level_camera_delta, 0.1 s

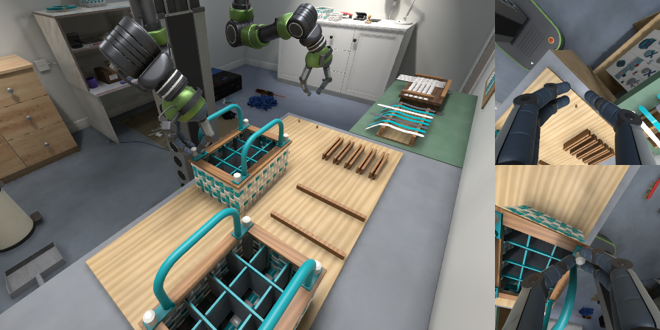R -133 327 464, 1 99 12, -99 -1 13, 5, tips 0 -10 146, 12 11 147, -12 12 147. L 237 358 861, 0 100 0, 100 0 3, 21, tips 0 19 146, 12 -19 146, -12 -18 146. Base. Camera 1273, -2 64 77, 100 3 0

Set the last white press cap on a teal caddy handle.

R501504502500500500495t500505498i500495498m500495498 L500500500t500500500i500500500m500500500 B500500500
